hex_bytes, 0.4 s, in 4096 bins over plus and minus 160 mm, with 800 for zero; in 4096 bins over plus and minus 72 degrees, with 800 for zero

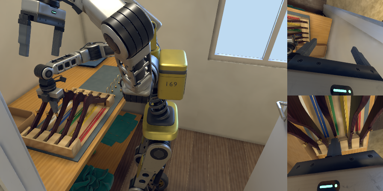R -433 617 791, 0 100 0, 96 0 -29, 0. L -276 208 523, -22 92 -33, -21 -37 -90, 110. Base. Camera 1166, 0 56 83, 100 0 0

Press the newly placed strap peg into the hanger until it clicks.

80180089A800800800FF4800800800800800800000800800800
